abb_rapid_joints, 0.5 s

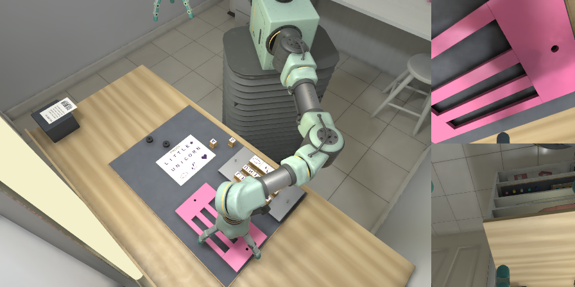R joints 111 36 -78 107 -117 136 115, 423 -158 236, 0 0 -100, 0 100 0, 142, tips 0 -82 147, 71 41 147, -71 41 147. L joints 98 92 -94 71 -129 115 70, 311 710 42, 0 0 -100, -63 78 0, 142, tips 0 96 138, 83 -48 138, -82 -47 139. Torso joints 259. Base. Camera 383 967 882, -6 -57 -82, -99 13 -1
T_ROB_R: MoveAbsJ [110.8,36.0,-78.3,106.8,-117.4,136.4,114.8], vmax, fine, tool0;
T_ROB_R: g_MoveTo 142.1;
T_ROB_R: Set_thumb [0.0,-81.8,146.7];
T_ROB_R: Set_index [70.7,40.8,146.7];
T_ROB_R: Set_middle [-70.7,40.8,146.7];
T_ROB_L: MoveAbsJ [98.2,91.7,-94.3,71.0,-129.5,114.7,70.1], vmax, fine, tool0;
T_ROB_L: g_MoveTo 142.1;
T_ROB_L: Set_thumb [0.0,96.0,138.0];
T_ROB_L: Set_index [82.9,-48.0,138.3];
T_ROB_L: Set_middle [-82.2,-47.3,138.6];
Set_torso [258.5];
Set_base [0.0,0.0,0.0];

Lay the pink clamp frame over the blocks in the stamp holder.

T_ROB_L: MoveAbsJ [96.1,92.0,-96.1,71.4,-125.3,109.3,73.1], vmax, fine, tool0;
T_ROB_L: Set_thumb [0.0,95.0,139.0];
T_ROB_L: Set_index [81.9,-47.0,138.3];
T_ROB_L: Set_middle [-82.2,-48.3,138.6];
